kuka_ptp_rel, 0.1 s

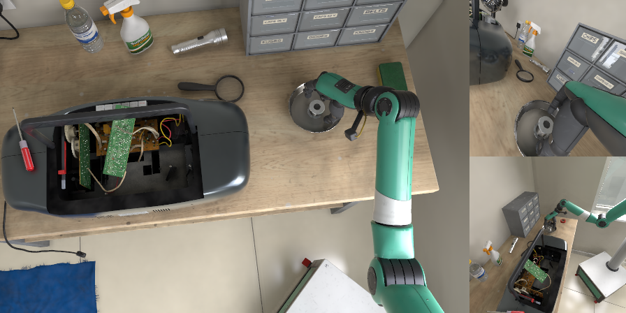R joints 52 26 85 29 -78 -33, 590 -449 56, 12 7 -99, 96 -26 10, 43, tips 21 12 154, 21 97 155, 8 54 93. Camera 495 25 1122, 16 -20 -97, -78 -62 0

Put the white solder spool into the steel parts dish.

PTP_REL {A1 0.12, A2 0.49, A3 2.25, A4 -0.06, A5 -1.87, A6 0.94}
GRIP(37.3)
